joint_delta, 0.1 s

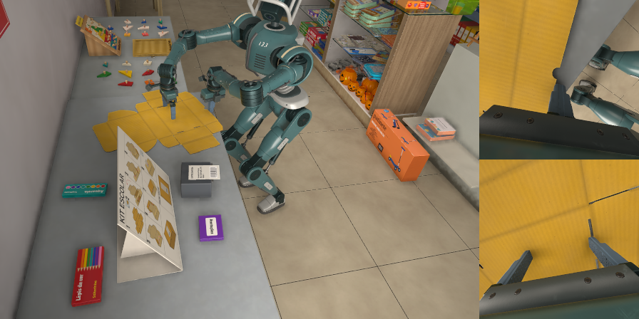R joints 84 13 -91 66 -95 85 -126, 547 -50 15, 0 0 -100, -1 -100 0, 110. L joints 88 25 -101 116 81 -73 9, 356 19 15, 4 -14 -99, -99 -12 -3, 0. Torso joints 288. Base. Camera 987 1356 972, -40 -65 -65, -88 47 7

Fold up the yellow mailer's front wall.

R483497491489496488496500 L502541494559410544523501 B500500500
